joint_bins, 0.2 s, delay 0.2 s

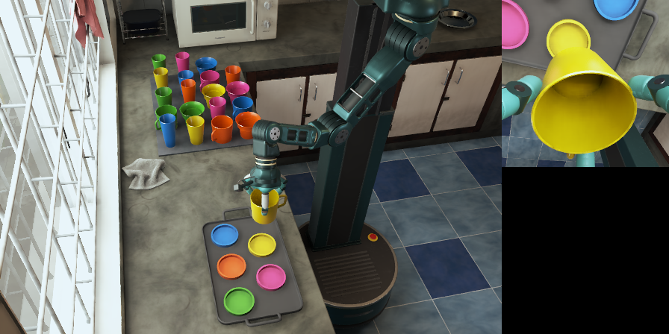R joints 71 39 79 26 -100 130, 265 -468 249, -17 5 -98, -96 22 17, 83, tips 0 -50 152, 43 25 152, -43 25 152. Torso joints 812. Base. Camera 1263 -749 1375, -70 17 -69, 22 98 1

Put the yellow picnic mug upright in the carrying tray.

128 122 100 127 159 114 118 128 128 128 128 128 128 128 128 128 128 128 128 128
